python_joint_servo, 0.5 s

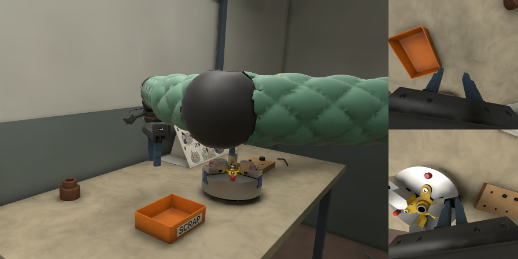R joints 83 26 -85 99 -97 92 -136, 764 20 127, 0 0 -100, 48 -88 0, 10. L joints 91 52 -93 92 90 -87 101, 850 350 152, 0 0 -100, 87 -50 0, 46. Torso joints 688. Base. Camera 208 1048 451, 57 -80 -21, -81 -59 5
right.servo_j([1.442, 0.457, -1.488, 1.732, -1.686, 1.611, -2.376])
right.gripper.move(0.010)
left.servo_j([1.587, 0.902, -1.626, 1.610, 1.573, -1.522, 1.756])
left.gripper.move(0.046)
torso.move(0.688)
base.move(0.000, 0.000, 0.000)

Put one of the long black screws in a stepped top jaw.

right.servo_j([1.411, 0.459, -1.449, 1.735, -1.709, 1.639, -1.378])
right.gripper.move(0.000)
